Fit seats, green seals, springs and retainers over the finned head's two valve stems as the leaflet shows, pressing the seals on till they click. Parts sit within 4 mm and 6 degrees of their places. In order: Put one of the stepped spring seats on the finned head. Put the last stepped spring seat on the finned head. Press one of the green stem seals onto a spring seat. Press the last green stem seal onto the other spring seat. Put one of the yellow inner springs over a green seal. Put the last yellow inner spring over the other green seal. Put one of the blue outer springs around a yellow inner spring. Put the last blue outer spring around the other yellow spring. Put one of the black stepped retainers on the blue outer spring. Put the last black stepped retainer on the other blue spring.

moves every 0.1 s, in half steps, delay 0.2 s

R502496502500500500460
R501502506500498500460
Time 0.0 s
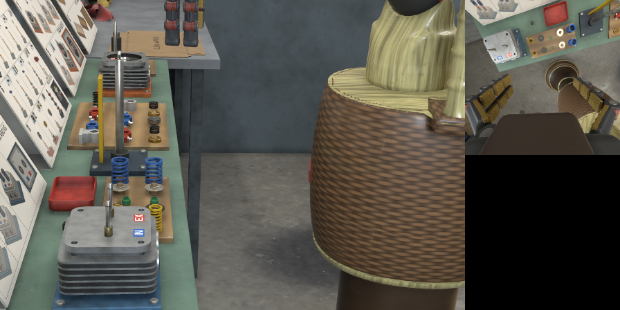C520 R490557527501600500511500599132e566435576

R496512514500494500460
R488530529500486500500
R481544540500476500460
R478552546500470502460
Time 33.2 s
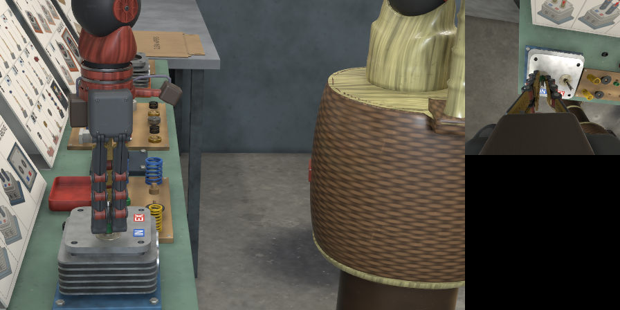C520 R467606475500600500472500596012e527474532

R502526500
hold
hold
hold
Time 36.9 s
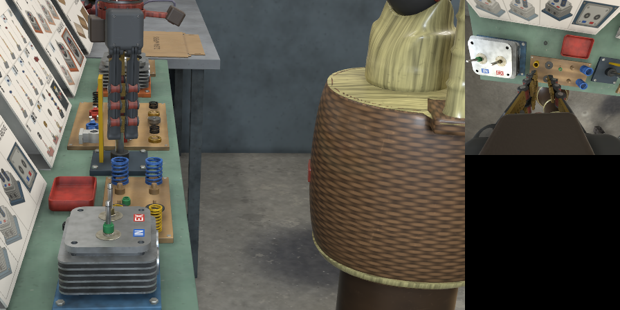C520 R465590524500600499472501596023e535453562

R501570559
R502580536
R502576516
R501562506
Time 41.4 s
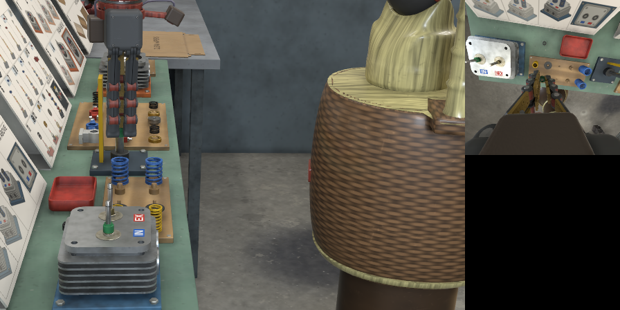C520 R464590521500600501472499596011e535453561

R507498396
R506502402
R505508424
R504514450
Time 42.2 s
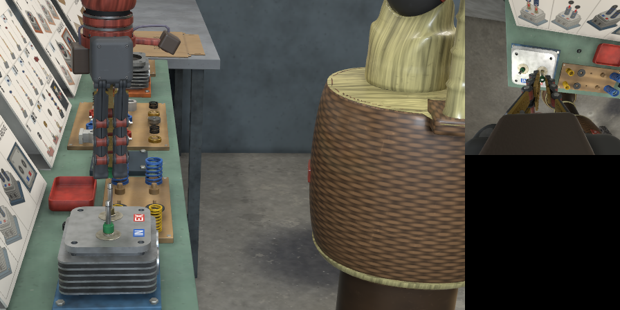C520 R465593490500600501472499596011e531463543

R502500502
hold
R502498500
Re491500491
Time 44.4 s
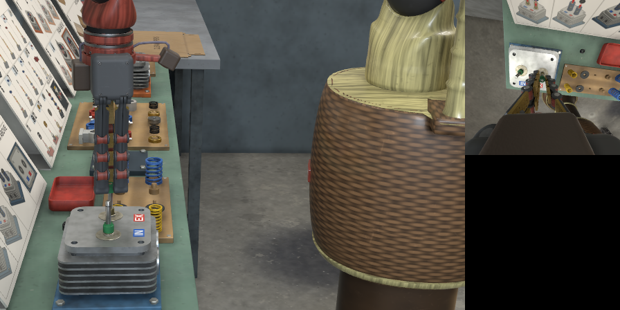C520 R466599490500600500472500596012e529465542

R502520502
R502524502
R502526502498500502500
R504522502
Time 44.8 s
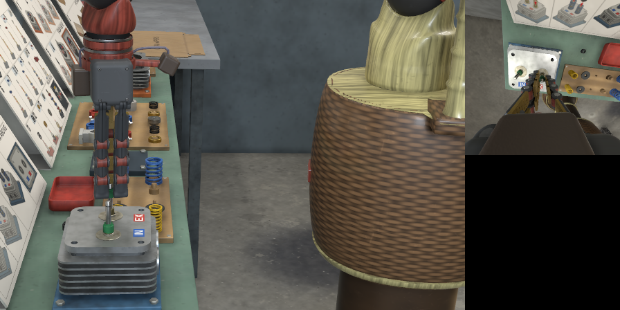C520 R465601490501600500472500596012e528466541

R504518502
R502516500
R502516500
R502522502
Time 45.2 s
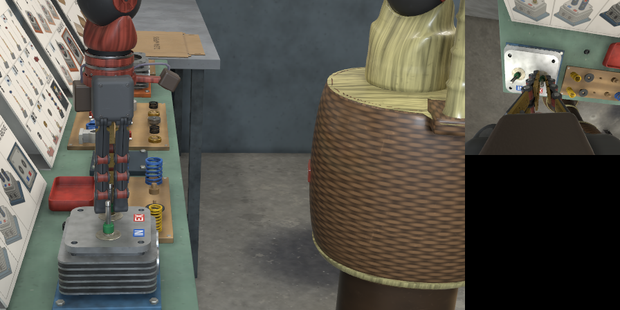C520 R466606490500600500472500596012e527468540

R502526502
R502528502
hold
hold
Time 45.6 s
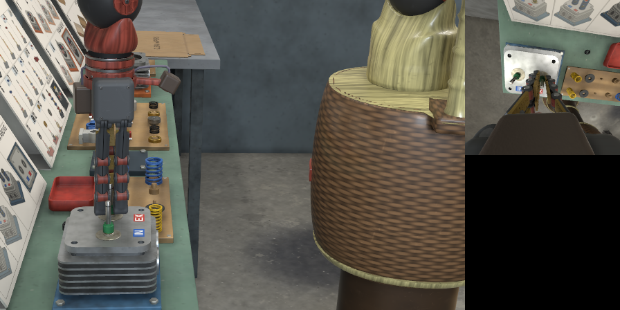C520 R466607490500600499472501596012e526469540

hold
hold
R502512500
R502502500
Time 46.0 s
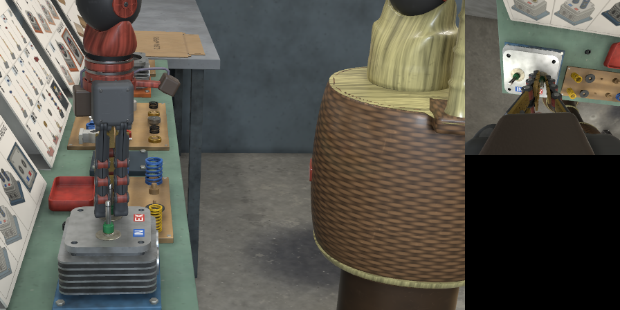C520 R466607490500600500472500596012e526470539

R502496500
R502492500
R502490500
R502488500
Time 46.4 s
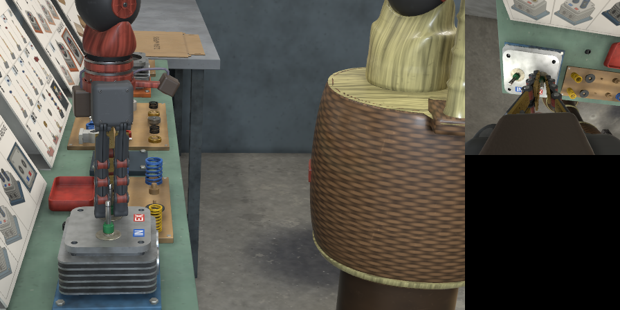C520 R465607490500600500472500596012e526470539

hold
hold
R502488500500500500511
hold
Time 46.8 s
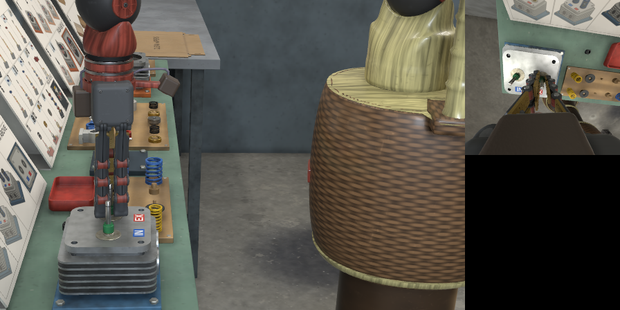C520 R466607490500600500472500596012e527469540

hold
hold
hold
hold
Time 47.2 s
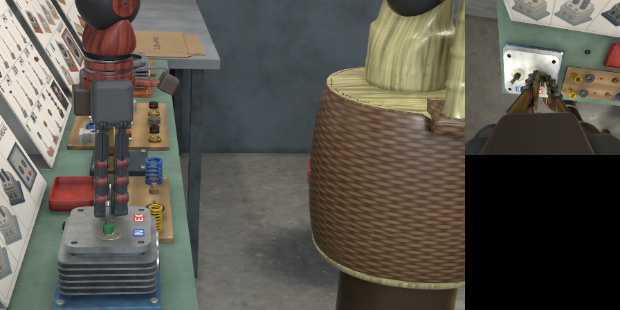C520 R465606489500600500472500596017e527469540

hold
hold
hold
R503480504
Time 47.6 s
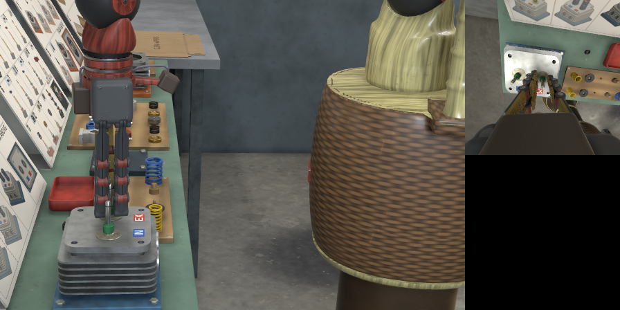C520 R465606489500600500472500596023e527469540

R504460502500500500508
R503428504
R506414513
R519428543
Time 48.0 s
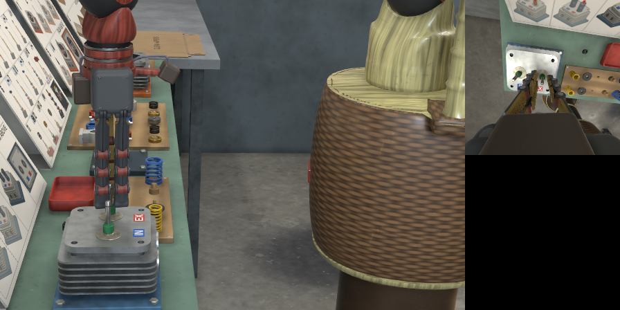C520 R466602490500600500472500596023e528467541

R535460573500500500500
R543488592
R543504594
R540530586
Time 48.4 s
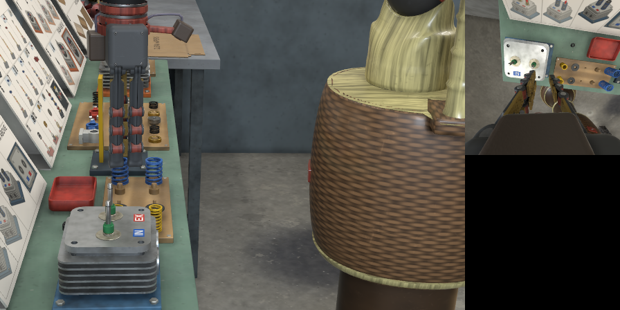C520 R469590497500600500472500596031e535457549

R536550571
R526570550
R516578530
R508574515
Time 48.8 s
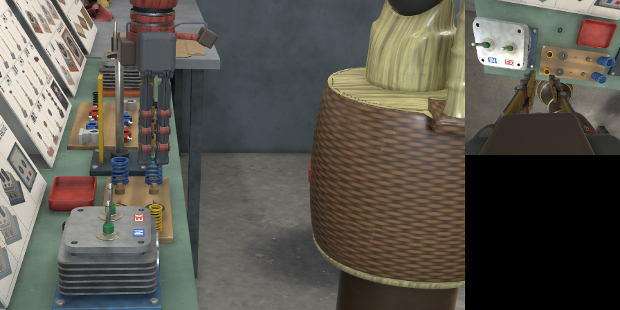C520 R477596514500600499472501596031e538453556

R503558506
R504534502
R506514503
R504500502
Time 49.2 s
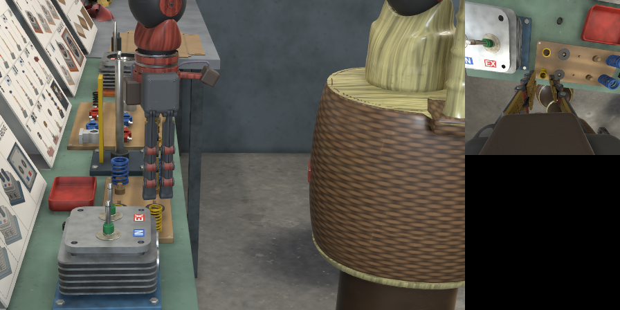C520 R479612518501600500472500596031e532460554

R502498502
hold
hold
hold
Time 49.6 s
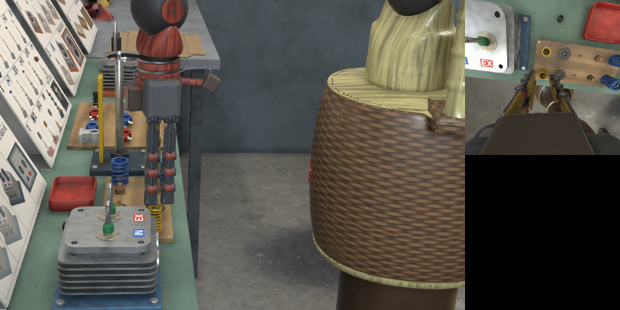C520 R479614518500600500472500596031e531461553

hold
R501508504
R501522504
R501534504
R502534502
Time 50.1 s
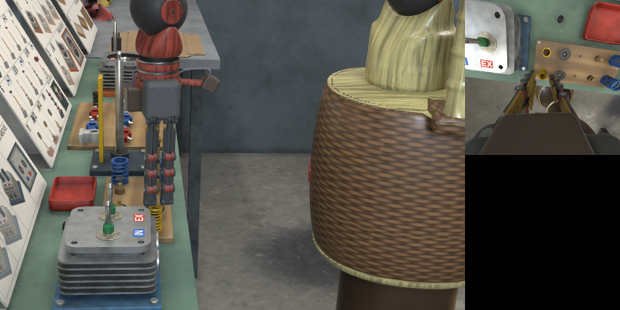C520 R479614518500600500472500596031e531461553

R504528502
R504518502
hold
R502500502
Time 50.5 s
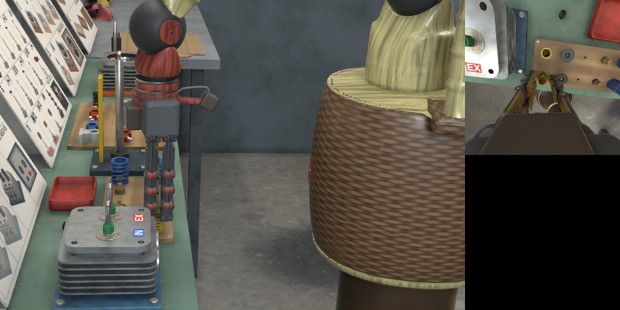C520 R479622519500600500472500596031e528466551

hold
R502496500500500500486
hold
hold
